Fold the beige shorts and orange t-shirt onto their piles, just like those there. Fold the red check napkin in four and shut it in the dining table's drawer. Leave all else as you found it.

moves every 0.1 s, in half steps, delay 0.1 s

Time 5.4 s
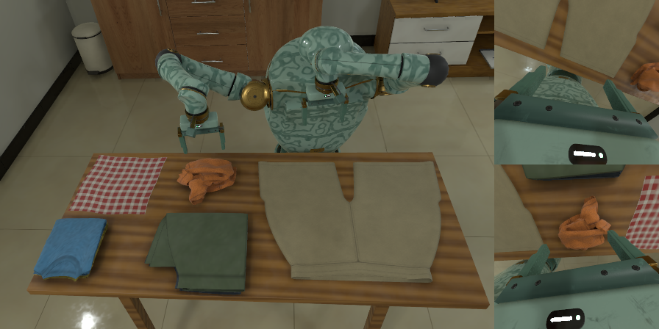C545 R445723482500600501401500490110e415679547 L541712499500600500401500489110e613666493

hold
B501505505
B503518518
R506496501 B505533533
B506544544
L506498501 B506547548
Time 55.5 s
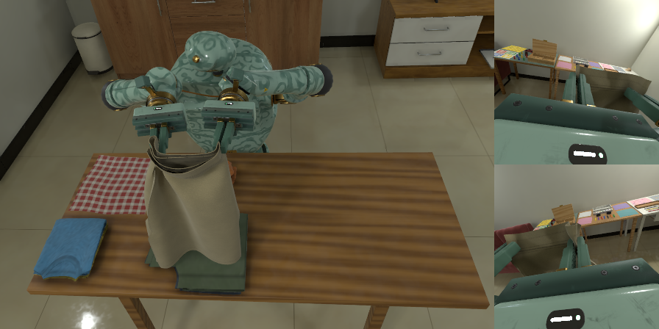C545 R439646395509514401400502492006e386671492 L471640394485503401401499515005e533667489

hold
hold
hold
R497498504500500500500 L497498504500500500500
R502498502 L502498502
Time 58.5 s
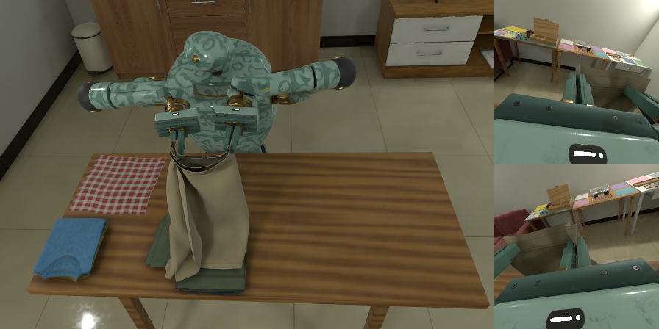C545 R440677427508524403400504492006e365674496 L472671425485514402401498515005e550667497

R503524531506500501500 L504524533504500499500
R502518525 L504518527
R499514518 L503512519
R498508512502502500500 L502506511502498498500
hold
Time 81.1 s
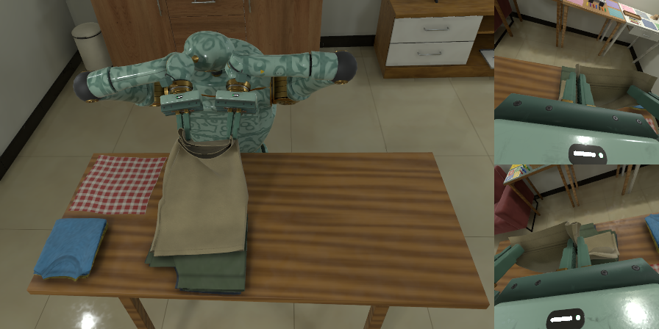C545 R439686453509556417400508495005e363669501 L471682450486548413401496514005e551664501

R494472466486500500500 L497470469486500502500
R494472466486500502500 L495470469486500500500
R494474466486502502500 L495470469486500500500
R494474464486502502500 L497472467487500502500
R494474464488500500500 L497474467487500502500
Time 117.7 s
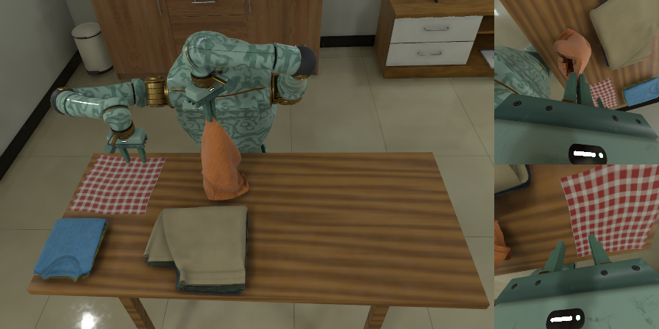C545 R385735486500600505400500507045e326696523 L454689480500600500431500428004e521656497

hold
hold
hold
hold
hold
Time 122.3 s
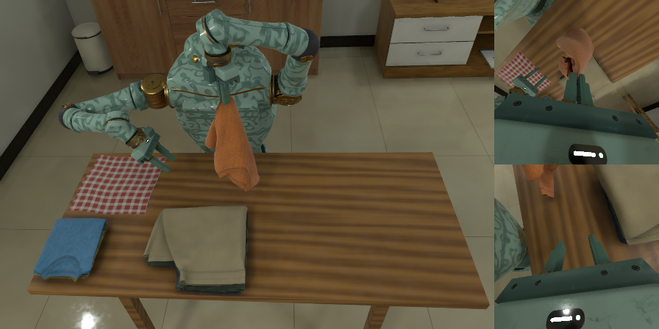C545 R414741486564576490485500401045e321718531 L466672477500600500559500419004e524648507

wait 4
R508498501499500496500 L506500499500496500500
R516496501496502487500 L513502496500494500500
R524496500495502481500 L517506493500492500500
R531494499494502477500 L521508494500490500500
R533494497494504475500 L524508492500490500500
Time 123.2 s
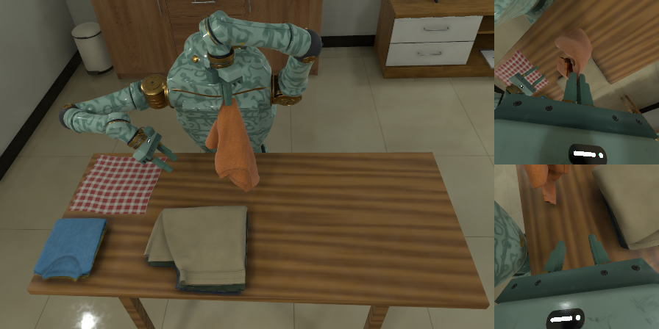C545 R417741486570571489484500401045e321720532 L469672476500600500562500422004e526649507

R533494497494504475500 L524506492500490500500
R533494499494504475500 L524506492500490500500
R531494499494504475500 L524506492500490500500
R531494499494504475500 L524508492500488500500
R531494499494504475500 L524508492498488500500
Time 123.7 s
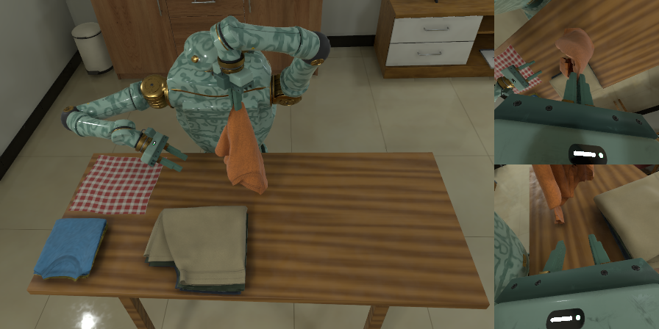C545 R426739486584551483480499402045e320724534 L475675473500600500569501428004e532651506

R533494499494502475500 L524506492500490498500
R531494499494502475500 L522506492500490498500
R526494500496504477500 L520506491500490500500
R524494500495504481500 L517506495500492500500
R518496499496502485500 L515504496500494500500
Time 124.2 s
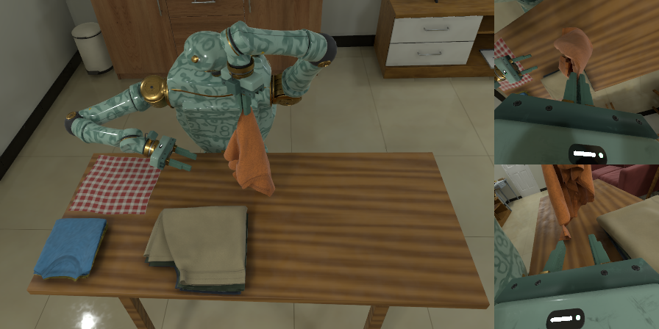C545 R435737485593529479478500403045e322730534 L481677471500600500576500435004e537652506

R512498500498500489500 L509502497500496500500
R506498501 L504500499
hold
hold
hold
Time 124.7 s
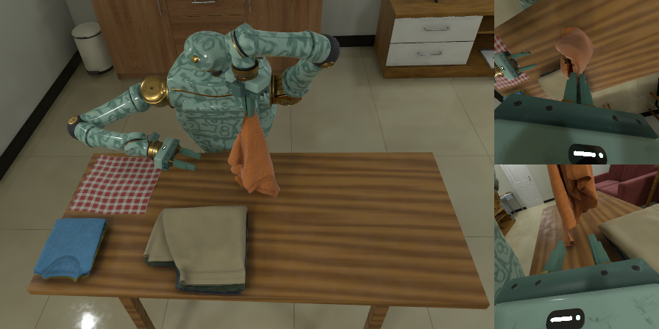C545 R438737485595521477477500403045e323733533 L484678470500600500578500437004e538653506

hold
hold
hold
hold
L500496502500490500500
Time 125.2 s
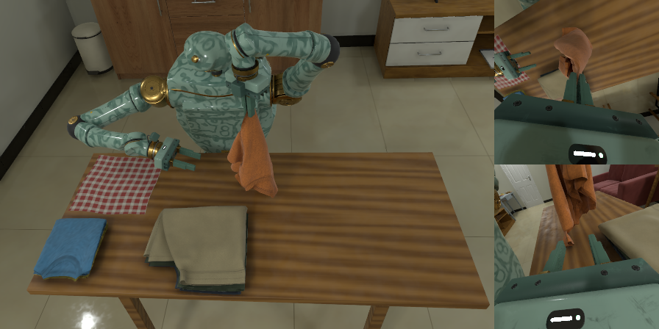C545 R438737485595521477477500403045e323733533 L484678470500600500578500437004e538653506

L500496500500480500500
L500494500498474500500
L500494500498468500500
L500492500500464500500
L500492500500464500500
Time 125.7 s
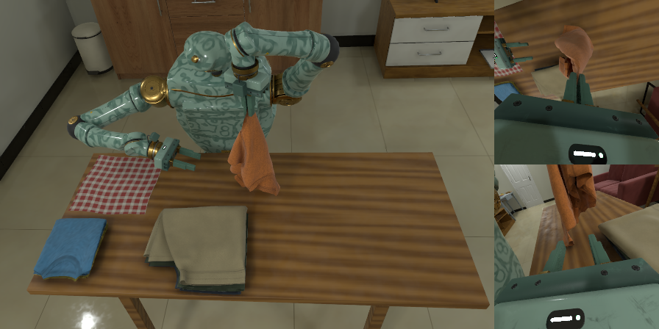C545 R438737485595521477477500403045e323733533 L484677470500600500590500456004e538653506

L500494500500464500500
L500492502500464500500
L500492500500464500500
L500492500498464500500
L500494500498464500500
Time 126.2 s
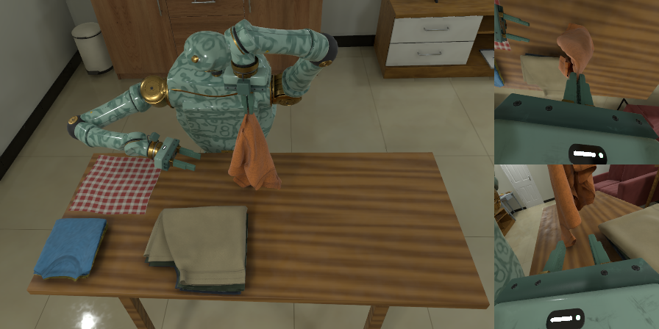C545 R438737485595521477477500403045e323733533 L483675469500600500599500486004e537652506

L502494500500466500500
L502492500500466500500
L500492500500464500500
L500494500500468500500
L500494500500472500500
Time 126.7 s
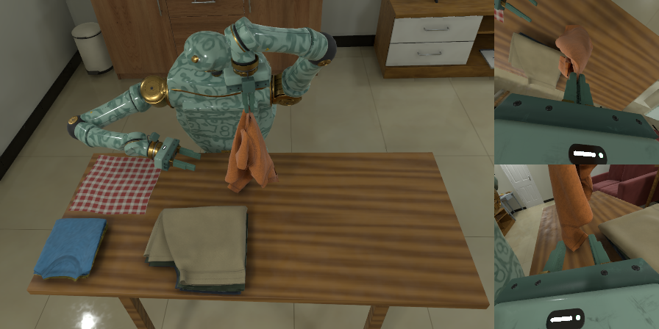C545 R438737485595521477477500403045e323733533 L484674469500600500598500520004e536652507

L500494502500480500500
L500496502500486500500
hold
hold
hold
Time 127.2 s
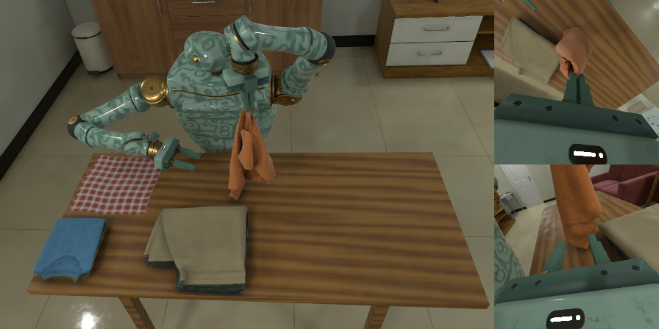C545 R438737485595521477477500403045e323733533 L484673469500600500593500536004e535651507

hold
hold
hold
hold
hold
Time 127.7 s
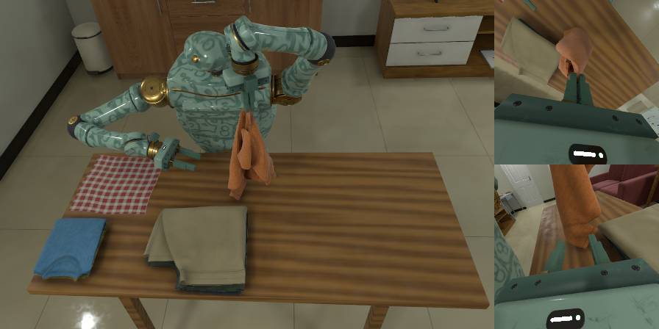C545 R438737485595521477477500403045e323733533 L484673469500600500593500536004e535651507

hold
L500498502500498500500
hold
hold
hold
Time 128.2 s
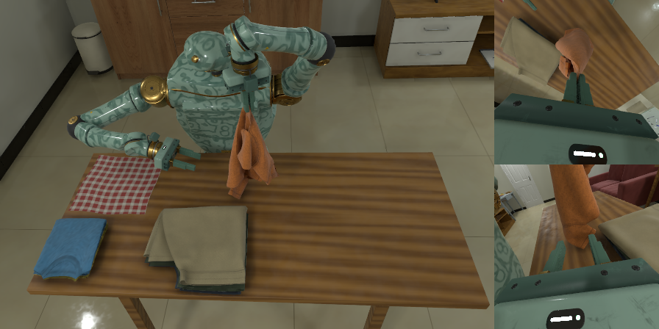C545 R438737485595521477477500403045e323733533 L483673469500600500593500537004e535651507

hold
hold
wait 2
L502500500
R498492500 L511508498500502500500
R496484499 L521518495
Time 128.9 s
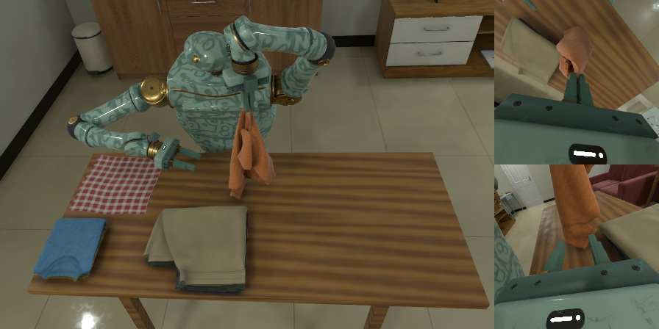C545 R438737485595521477477500403045e323733533 L484673469500600500593500537004e535651507

R496476499 L534528492500504500500e539524486
R496470499500500498500 L540536489500506500500
R494470499 L543540487500506500500
R494468499 L541542487500506500500
R494468499 L539540488500506500500
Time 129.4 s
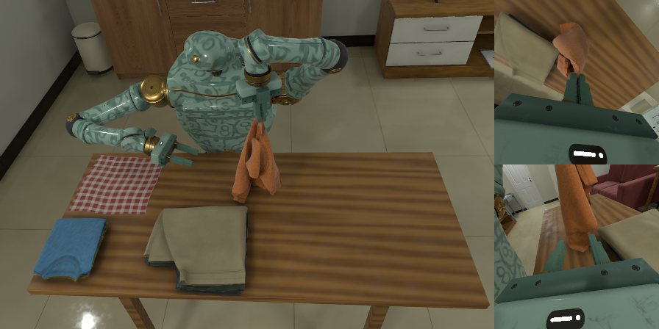C545 R436730485595521477477500403045e322730533 L494683465500600500595500532004e548659504

R494470499 L539542488500508500500
R494470499 L538544490500508500500
R494470497 L538544490500510500500
R494470497 L536544490500510500500
R494470497 L534544490500510500500
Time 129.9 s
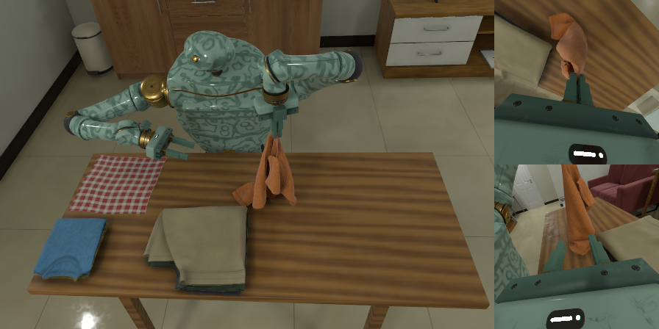C545 R434723484595521477477500403045e321727533 L503694462500600500597500524004e557666503

R494472497 L534546490500512500500
R497472495 L534546490498512500500
R497474495 L530544491498508500500
R496478497 L524538492500508500500
R496484499 L517528495
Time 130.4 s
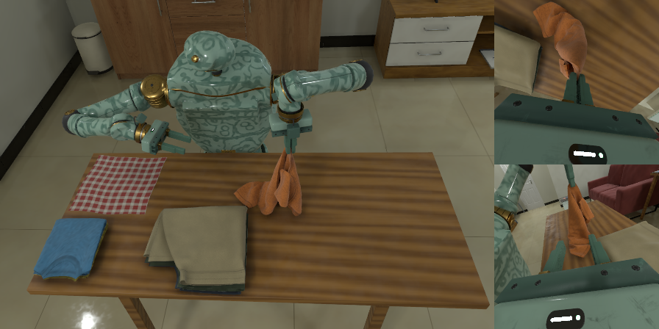C545 R433715482595521477477500403045e322725531 L513707459500600500599500515004e565674504

R498488500 L513518498500504500500
hold
R500498500 L502500500
hold
hold
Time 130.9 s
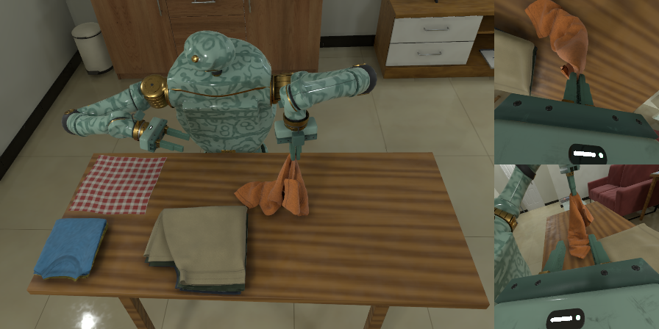C545 R432713482595521477477500403045e322724531 L515712458500600500599500512004e567677504

hold
B500505500
B500516500
B500528500
B500539500
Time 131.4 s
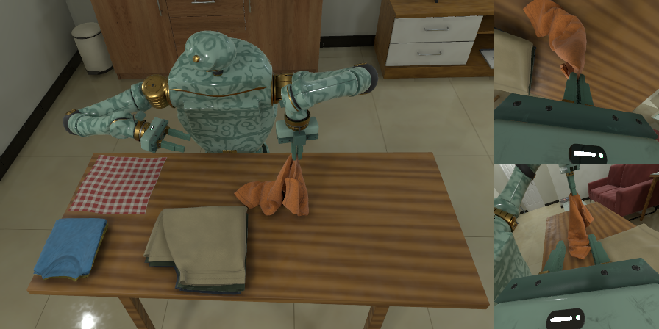C545 R435713482595521477477500403045e325724531 L518711458500600500599500512004e570677504

B500548500
B500555500
B500559500
B500561499
B500561499
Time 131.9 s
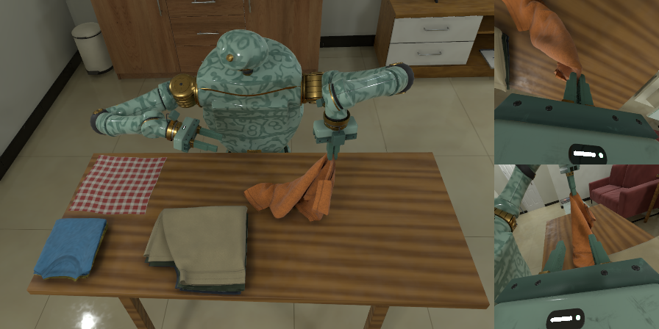C545 R462713480595521477477500403045e352725529 L545712456500600500599500512004e597677502

B500556500
B500550500
B500541500
B500530500
B500518500
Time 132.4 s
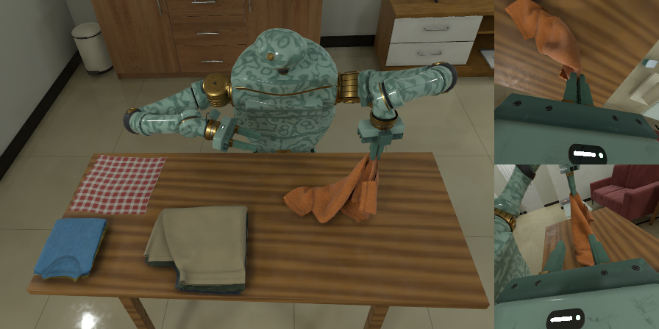C545 R491713478595521477477500403045e380724528 L574712454500600500599500511004e626677500

hold
hold
hold
hold
hold
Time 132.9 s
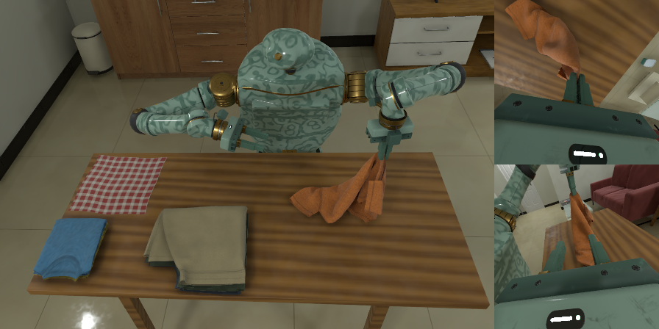C545 R495713478595521477477500403045e385724527 L578712454500600500599500511004e630677500

hold
hold
L511510498500502500500
L521520495500504500500
L530532491500508500500
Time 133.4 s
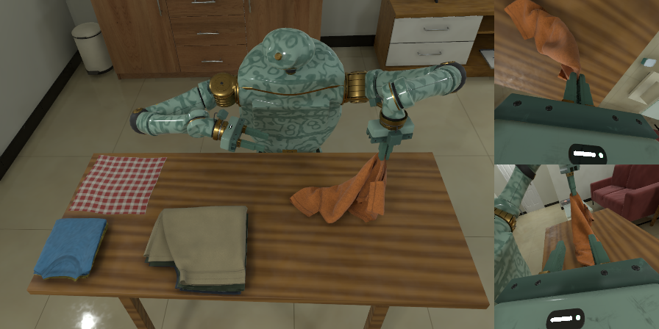C545 R495713478595521477477500403045e385724527 L579712454500600500599500511004e631678500

L536540490500510500500
L538544490500510500500
L538544490500508500500
L539542488498508500500
L539544488498510500500
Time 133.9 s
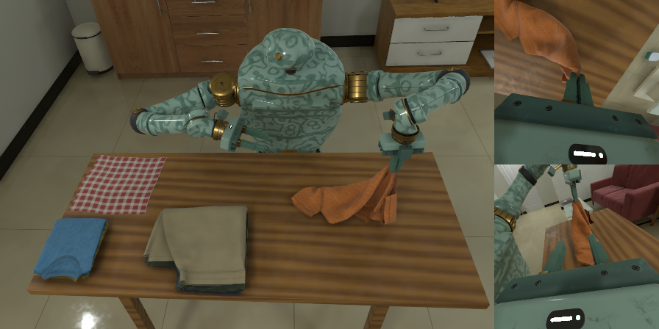C545 R495713478595521477477500403045e385724527 L589724451500600501600500503004e637685502

L538546490500510500500
L538546492500510500500
L538544490500510500500
L538546492500510500500
L536546492498512500500
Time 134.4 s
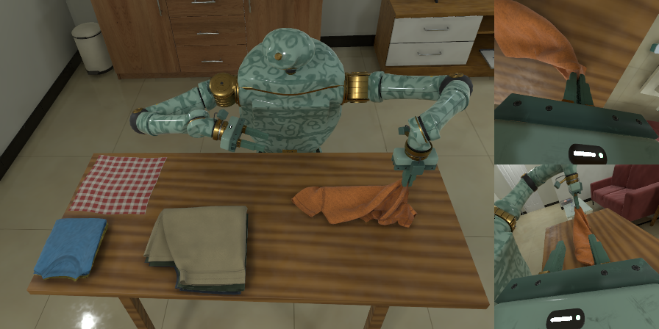C545 R495713478595521477477500403045e385724527 L600737448500600500600500494004e642692505

L536546492498514500500
L536546492500512500500
L536546494500512500500
L532542493500512500500
L527536495500510500500
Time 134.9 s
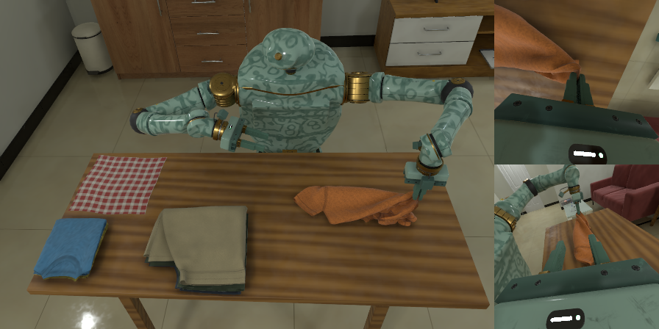C545 R495713478595521477477500403045e385724527 L611751445500600500598500481004e646699508

L521528497498506500500
L514518498498504500500
L506508501
L502502500500502500500
L500498500
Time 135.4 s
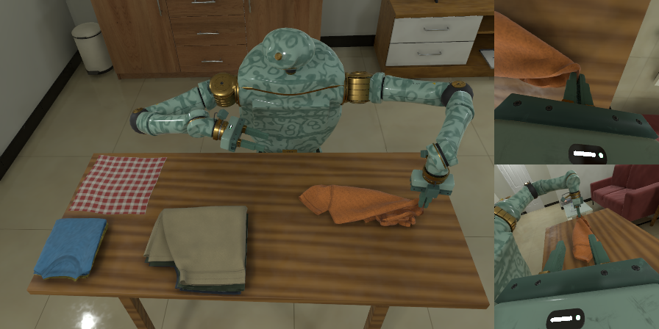C545 R495713478595521477477500403045e385724527 L615757444500600500597500477004e647702509

hold
L498494502500500500532
L491476505500506500500
L482458509500512500500
L456452519500516500500
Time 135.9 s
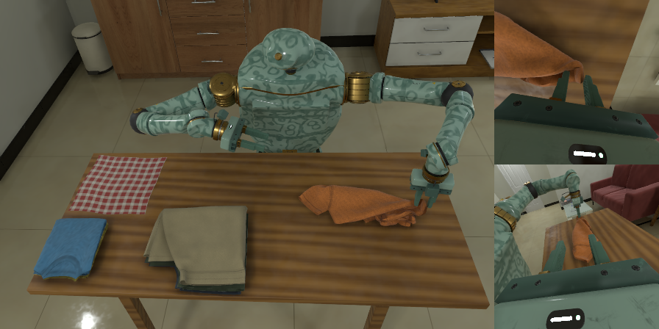C545 R495713478595521477477500403045e385725527 L614755445500600500597500475036e647701509

L428456530500518500500e486472489
L414466538500520500500
L410476539500520500500
L408490541502520500500
L406500541502520502500
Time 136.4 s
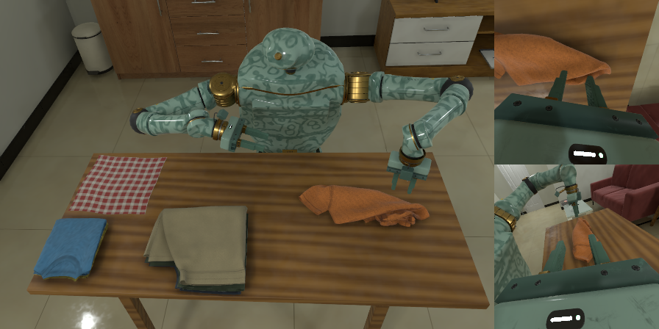C545 R495713478595521477477500403045e385724527 L595744452501600499591499459036e643695506

L405504543502520502500
L407504543502520502500
L405506543500520502500e455486456
L405510543500520502500e449486453
L408512541502520502500
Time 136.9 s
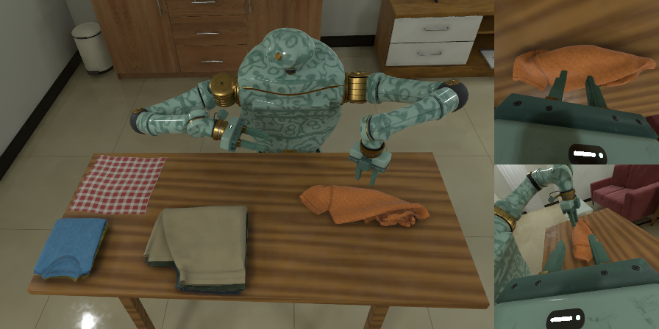C545 R495713478595521477477500403045e385724527 L569745463501600500581499442036e634691495

L408514539502520502500
L408522539500518502500
L410528537500516502500
L422536529502512502500
L439542524502508502500
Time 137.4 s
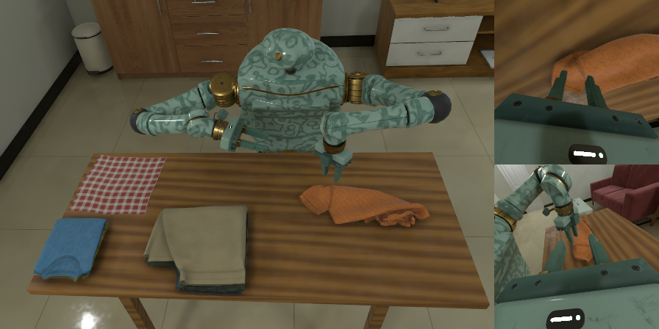C545 R495713478595521477477500403045e385725527 L542752474501600500569499428036e612691479

L457538517
L470528511500504502500
L485514506
hold
hold
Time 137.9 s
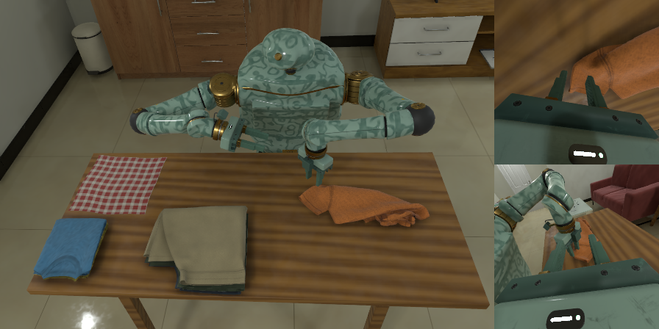C545 R495713478595521477477500403045e385725527 L533759477500600500566500425036e605695475

hold
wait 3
L502500500
hold
hold
hold
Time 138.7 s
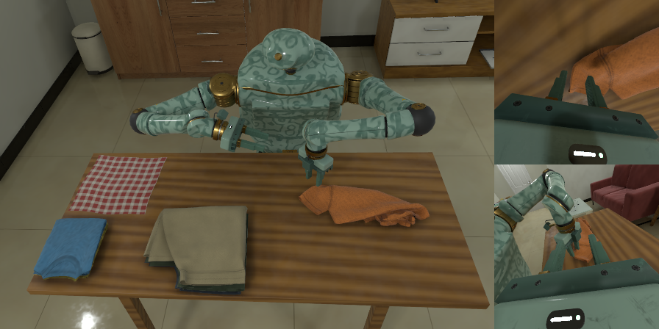C545 R495713478595521477477500403045e385725527 L533759477500600500566500425036e605695475

L498504498
L495512493
L492520488
L492524486
L495528491
L496530497
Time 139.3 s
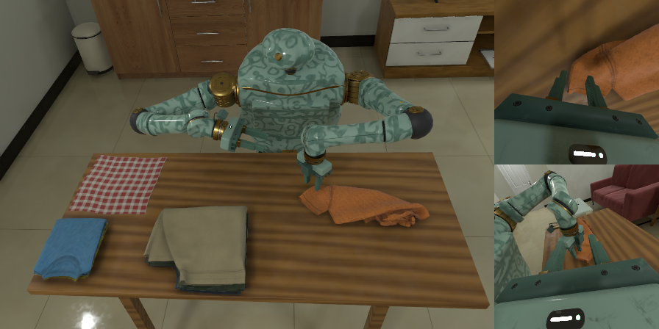C545 R495713478595521477477500403045e385725527 L532764474500600500566500425036e603698473

L498528500
L500524500
L502518500
L502510502
L500506502
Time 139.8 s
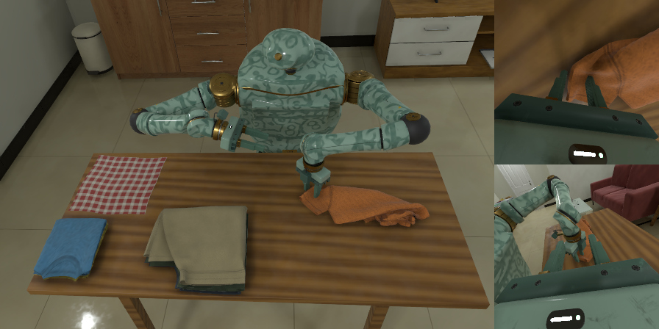C545 R495713478595521477477500403045e385725527 L532771474500600500566500425036e602702472

hold
hold
L502504500502500500493
L504504499
L505504497502500502493
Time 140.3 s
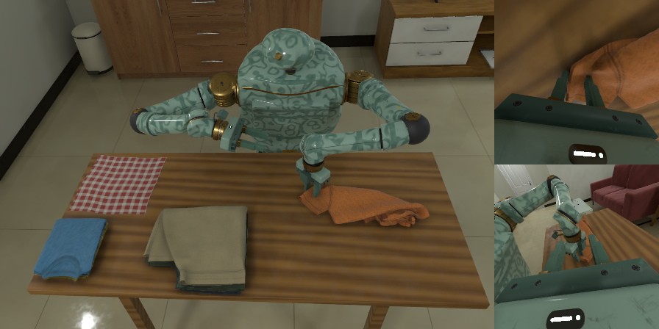C545 R495713478595521477477500403045e385725527 L532771473501600500566499425029e602702472

L507504495
L507504495500500500493
L505504495
L505504497502500500493
hold
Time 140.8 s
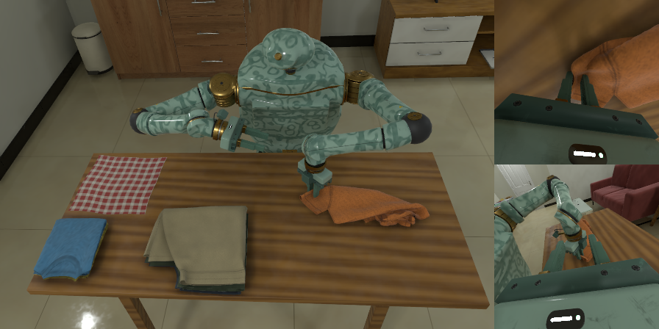C545 R495713478595521477477500403045e385725527 L533771472500600500566500425009e604702473

L502504500500500500497
hold
L502504500500500500497
hold
hold
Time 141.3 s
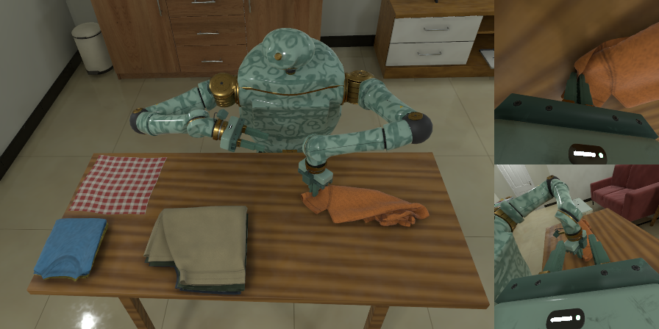C545 R495713478595521477477500403045e385725527 L533771472500600500566500425003e604702473

L502500500
L506486499500494500500
L511468498498488502500
L515446494494482501500
L520432491492478501500
L522428490492476501500
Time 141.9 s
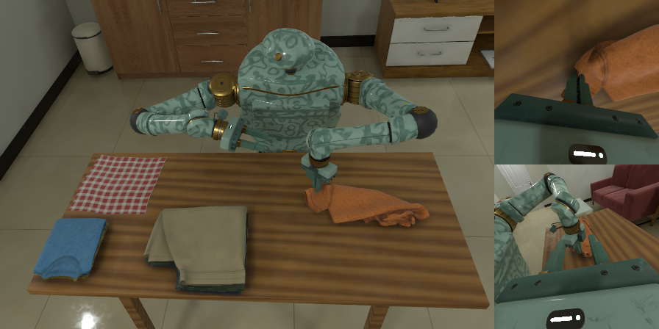C545 R495713478595521477477500403045e385725527 L536762471499600496574498432003e607698475

L522428490492474501500
L520432487491472503500e524460524
L521436485489470506500e528464527
L521438483486468508500
L521442481488468510500
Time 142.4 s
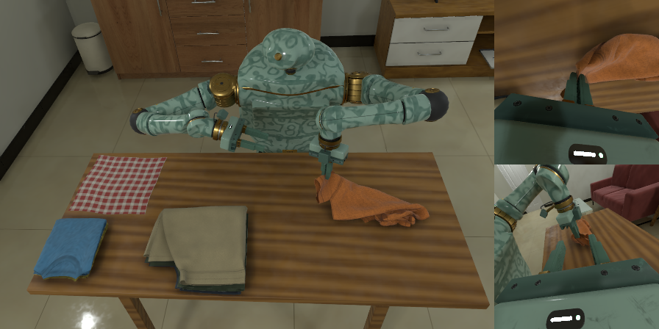C545 R495713478595521477477500403045e385725527 L542743467497599486589497454003e615688482

L522442479488468510500
L524444478486468510500
L522444475486468510500
L522446475486468510500
L520446475486468512500
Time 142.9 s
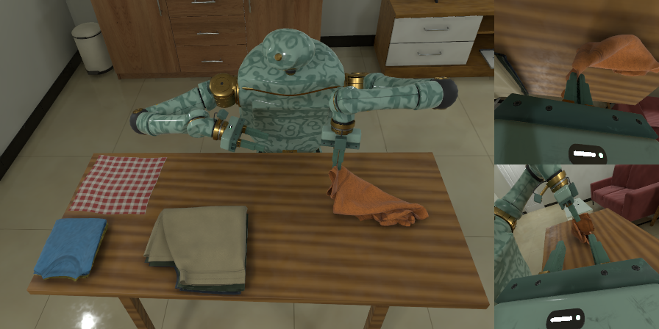C545 R495713478595521477477500403045e385725527 L548728461493596473599503483003e622683489

L520448475486468512500
L519448473486468510500
L517446472486468510500
L513446474486468510500
L510446475486468510500
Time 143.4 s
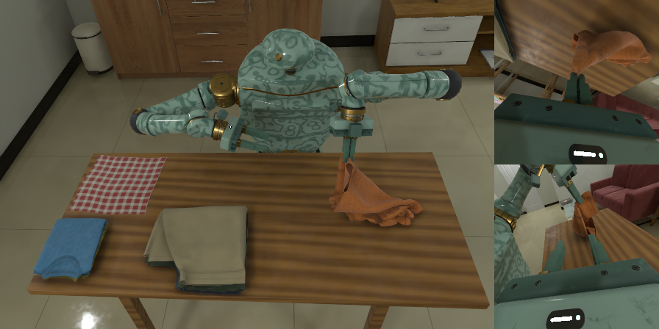C545 R495713478595521477477500403045e385725527 L554712453494590457598514516003e625678495

L506446477486470512500
L502446476485470516500
L500446476484474520500
L496444477484478524500
L496442477483480526500
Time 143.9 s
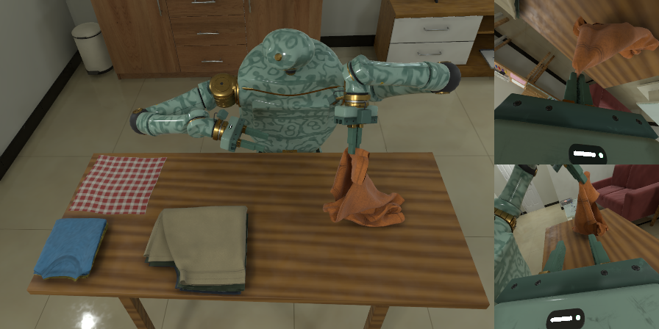C545 R495713478595521477477500403045e385725527 L554697446492582444587533537003e625675496

L496442477483482526500
L496444477483482526500
L496444477481480525500
L496442475481480525500
L496442475483480526500e493488503
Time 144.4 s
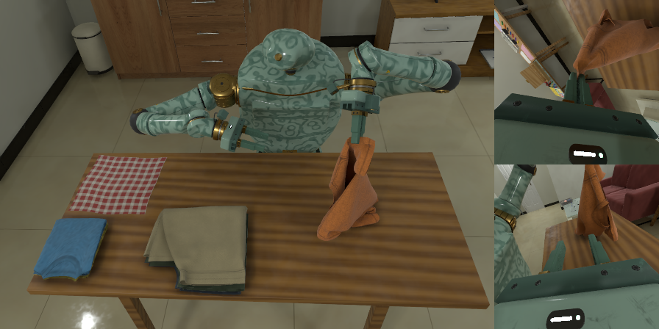C545 R495713478595521477477500403045e385725527 L554683440486571431570556543003e625674497

L496444477483480526500
L496442477481480525500
L496442475481480525500
L496442475481480525500
L496442477481480525500
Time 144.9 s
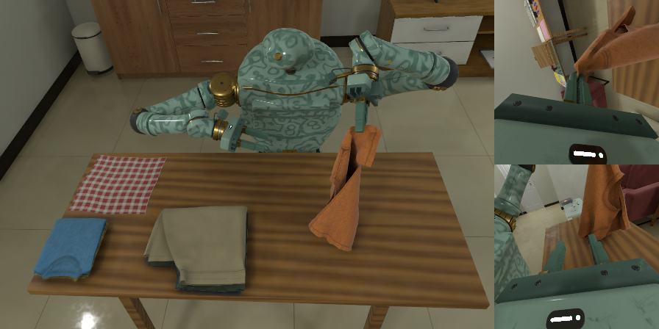C545 R495713478595521477477500403045e385725527 L553666432486554417543579544003e621671496

L496442477483480526500
L496442477483482526500
L494444477481482525500
L495448479484482524500
L497456483486484520500
